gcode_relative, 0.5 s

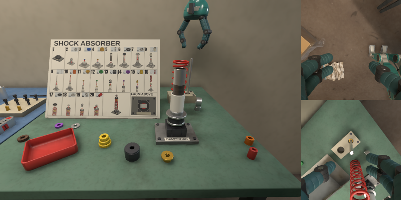R 468 -609 247, -1 -2 -100, -99 -10 1, 51, tips 0 -35 145, 12 33 147, -12 34 147. L 316 464 308, 0 0 -100, 0 -100 0, 60, tips 0 39 145, 12 -38 146, -12 -38 146. Base. Head -46 25. Camera 172 -66 277, 63 -65 -42, -72 -70 0

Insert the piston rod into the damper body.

T1 G91 G1 X0.1 Y-0.2 Z-9.0 A0.0 B0.0 C0.0 S32.9
T1 M100 (thumb) 0.0 11.0 1.1
T1 M100 (index) 0.0 -12.1 0.1
T1 M100 (middle) 0.0 -13.1 0.1
T2 G91 G1 X0.0 Y0.0 Z0.0 A0.0 B0.0 C0.0 S60.0
